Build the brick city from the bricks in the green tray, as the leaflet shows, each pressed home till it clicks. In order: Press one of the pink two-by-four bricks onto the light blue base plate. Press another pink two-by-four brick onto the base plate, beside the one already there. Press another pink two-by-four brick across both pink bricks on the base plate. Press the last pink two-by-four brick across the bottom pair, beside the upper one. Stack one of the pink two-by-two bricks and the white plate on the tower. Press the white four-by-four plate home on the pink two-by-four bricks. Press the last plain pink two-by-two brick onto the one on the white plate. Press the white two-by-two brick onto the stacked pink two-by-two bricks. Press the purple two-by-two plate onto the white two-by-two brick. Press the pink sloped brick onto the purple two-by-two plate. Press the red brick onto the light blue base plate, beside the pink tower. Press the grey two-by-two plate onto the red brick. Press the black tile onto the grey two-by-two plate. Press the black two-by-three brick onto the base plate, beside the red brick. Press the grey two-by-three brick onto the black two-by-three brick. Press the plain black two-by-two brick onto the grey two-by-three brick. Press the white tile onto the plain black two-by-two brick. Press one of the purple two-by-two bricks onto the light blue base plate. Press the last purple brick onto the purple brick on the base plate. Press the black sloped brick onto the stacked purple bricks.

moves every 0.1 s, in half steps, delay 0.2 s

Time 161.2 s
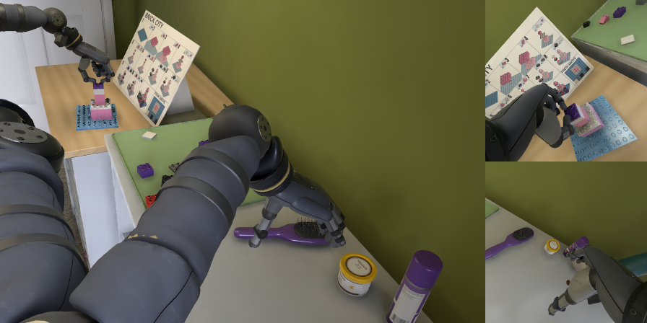C534 R529613365500600500596500526096t515488623i521606624m504606625r487607622l472604602e476570283 L400646562500600499404499471004t518466606i518439608m506457574r490460566l479461560e318584507

L502508493i500501498e498496501
L501514497e501494502
L500510500
L500508500
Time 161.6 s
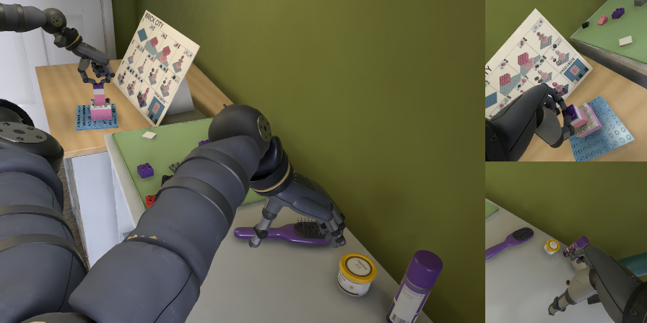C534 R529612365500600500596500526096t515488623i521606624m504606625r487607622l472604602e476570283 L400647561500600500404500471005t518467606i518439608m506457574r490460566l479461560e317583507

Lt500500501
L501500502
Li500500501
L501502502
hold
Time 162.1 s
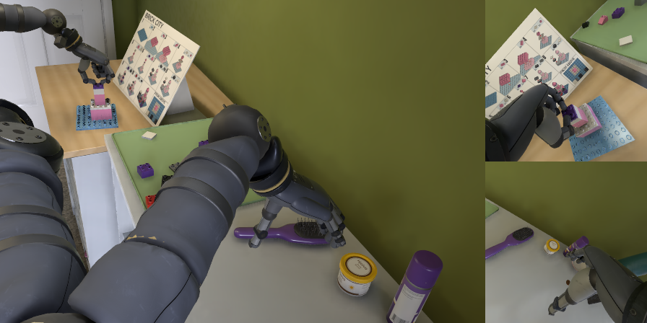C534 R529613365500600500596500526096t515488623i521606624m504606625r487607622l472604602e476570283 L400647561500600500404500471004t518467606i518439608m506457574r490460566l479461560e317583507

hold
L499520498
L497532499
L497526497
L497516499
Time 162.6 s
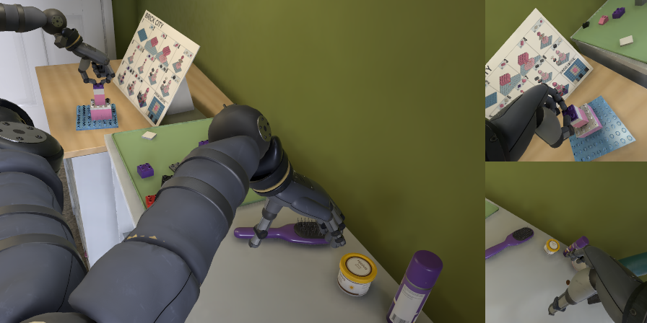C534 R529612365500600501596500526096t515488623i521606624m504606625r487607622l472604602e476569283 L401647561501600500404501471003t517466605i518440607m506457574r490460566l479461560e318583507

L497510499
L497504499t501501503
Lt501502503i499498502
hold
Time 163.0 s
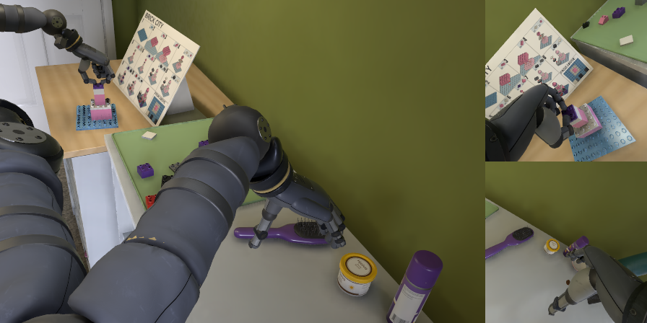C534 R529613365500600500596500526096t515488623i521606624m504606625r487607622l472604602e476570283 L401647561500600500404500471003t517466605i518440607m506457574r490460566l479461560e317583507

L497506499t501503503
hold
L498502501
L498482501t501504502
L498462501t501504502
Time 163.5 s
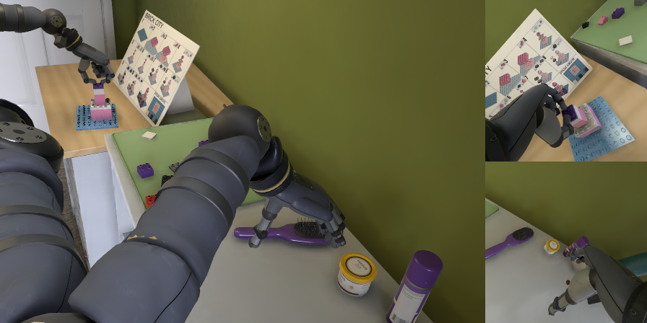C534 R529613365500600500596500526096t515488623i521606624m504606625r487607622l472604602e476570283 L400647561500600500404500471003t517465606i518439608m506457574r490460566l479461560e317583507

L500454500t500501500i500501500
L499462498t499499498i500501499
L500472500t499498498
L500482500
